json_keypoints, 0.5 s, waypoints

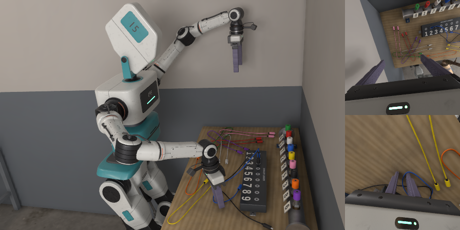R 510 -272 814, 12 7 -99, -54 84 0, 27. L 517 323 1216, 0 0 -100, 0 -100 0, 128. Base. Camera 746 -1303 1659, -33 86 -39, 94 31 -11
{"right": {"points": [495.6, -281.2, 933.3, 522.7, -292.2, 814.5, 497.2, -252.7, 814.4]}, "left": {"points": [517.2, 322.8, 1336.1, 517.2, 248.7, 1216.1, 517.2, 396.7, 1216.0]}, "base": [0.0, 0.0, 0.000]}

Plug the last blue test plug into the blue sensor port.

{"right": {"points": [495.9, -281.1, 965.4, 523.0, -292.2, 846.7, 497.4, -252.6, 846.5]}}
